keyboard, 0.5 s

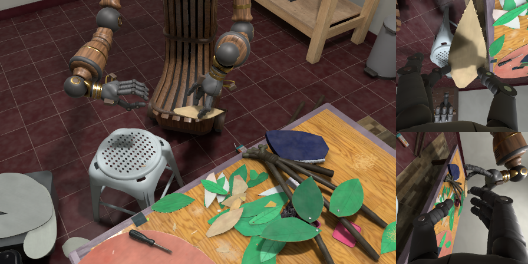R -200 862 954, 95 29 6, 29 -96 1, 33, tips 0 -26 144, 23 25 147, 0 25 147, -23 25 147. L 4 888 938, -40 91 -12, 19 -5 -98, 51, tips 0 40 145, 23 -78 145, 0 -29 146, -23 -78 145. Camera 1149, 0 74 68, 100 0 0

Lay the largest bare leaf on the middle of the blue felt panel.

R> d33 r2 s4 k1 q2 l10 L> a28 r9 w30 e4 j2 x15
